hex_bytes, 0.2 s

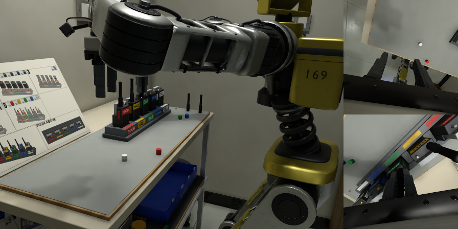R -107 224 1092, 0 100 0, -77 0 -64, 14. L -148 141 668, 0 100 0, 20 0 98, 54. Base. Camera 1180, 1 28 96, 100 -4 0

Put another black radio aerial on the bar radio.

800800800804803884FFF80080080080080080081E800800800
